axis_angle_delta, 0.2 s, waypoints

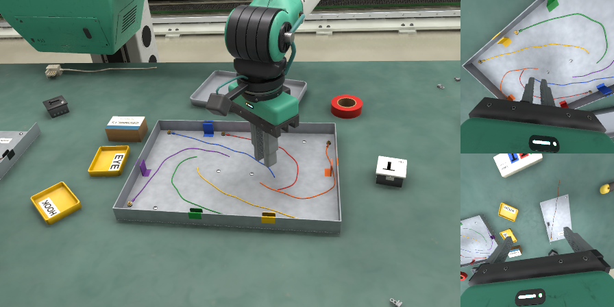R 567 113 219, 0 0 -100, 0 -100 0, 110. L 472 576 51, 1 2 -100, -62 -79 -2, 14. Camera 1012 694 490, -75 -25 -61, -25 96 -8

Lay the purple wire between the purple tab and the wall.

right position: 0.0 0.0 0.0; rotation: 0.74 -0.68 0.02 0.1
left position: -0.9 -5.3 0.0; rotation: -1.00 0.08 0.00 0.8
